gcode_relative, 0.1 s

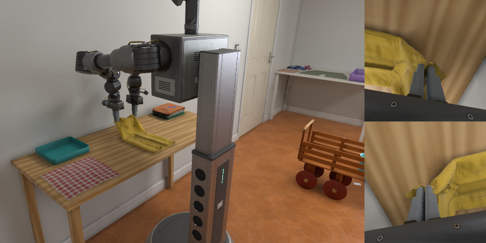R 538 -56 116, -1 6 -100, -100 -3 1, 3. L 534 86 117, 0 -5 -100, 100 3 0, 6. Base. Camera -729 986 692, 60 -72 -36, -76 -65 3

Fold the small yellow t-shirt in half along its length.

T1 G91 G1 X-4.0 Y0.2 Z4.5 A0.2 B-0.9 C0.0 S0.8
T2 G91 G1 X-4.4 Y-0.2 Z4.0 A0.1 B-0.9 C0.0 S6.9
